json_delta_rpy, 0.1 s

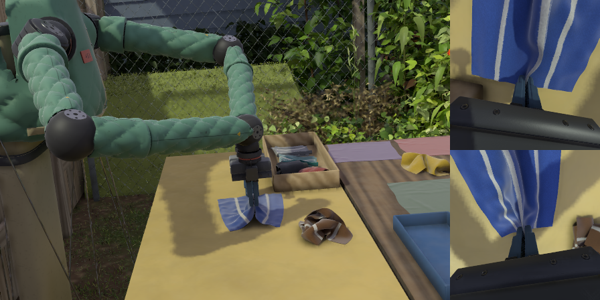R 684 -421 70, 2 0 -100, 100 7 2, 3. L 669 -206 22, 1 0 -100, -100 -6 -1, 3. Base. Camera 717 -2038 679, -6 96 -27, 100 4 -8

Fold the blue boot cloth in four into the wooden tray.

{"right": {"position": {"x": 0.3, "y": 0.2, "z": 4.2}, "rotation": {"roll": -0.2, "pitch": -0.7, "yaw": 0.0}, "grip": 0.05}, "left": {"position": {"x": -0.5, "y": 0.2, "z": 12.8}, "rotation": {"roll": 0.2, "pitch": -1.1, "yaw": 0.0}, "grip": 0.05}}
